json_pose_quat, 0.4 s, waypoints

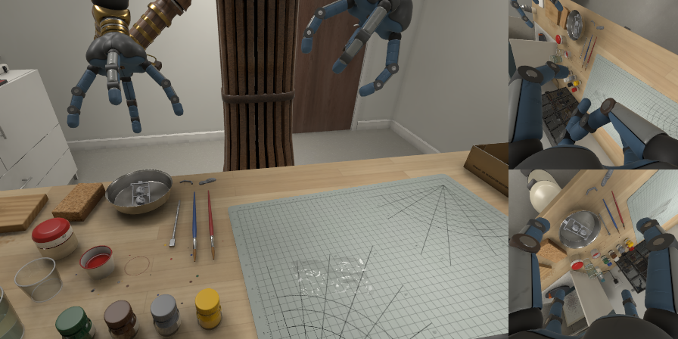R 692 -424 198, 61 9 -79, 78 11 61, 195, tips 0 -110 179, 110 0 179, 0 110 179, -110 0 179. L 764 23 299, 23 -63 -74, -89 17 -42, 0, tips 0 -35 122, 72 0 179, 0 -20 179, -72 0 179. Camera 1332 -232 434, -84 12 -54, 15 99 -1
{"right": {"position": [0.692, -0.424, 0.198], "rotation": [0.212, 0.622, 0.713, 0.246], "gripper": 0.195, "thumb": [0.000, -0.110, 0.179], "index": [0.110, 0.000, 0.179], "middle": [0.000, 0.110, 0.179], "ring": [-0.110, 0.000, 0.179]}, "left": {"position": [0.764, 0.023, 0.299], "rotation": [0.095, 0.544, -0.758, 0.347], "gripper": 0.000, "thumb": [0.000, -0.035, 0.122], "index": [0.072, 0.000, 0.179], "middle": [0.000, -0.020, 0.179], "ring": [-0.072, 0.000, 0.179]}}

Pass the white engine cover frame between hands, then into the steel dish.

{"done": true}
